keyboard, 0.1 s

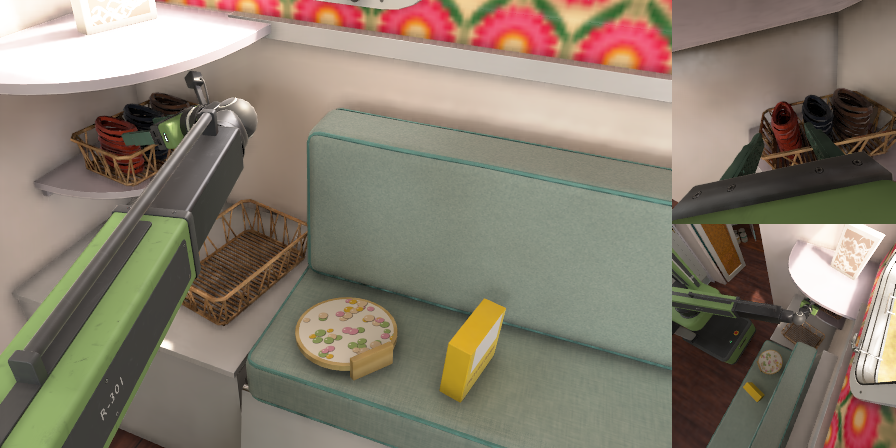R -369 524 1040, -80 34 49, 52 0 85, 69. Camera 836, 1 58 81, 100 -2 0

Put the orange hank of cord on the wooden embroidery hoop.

> a7 f5 w4 k1 l1
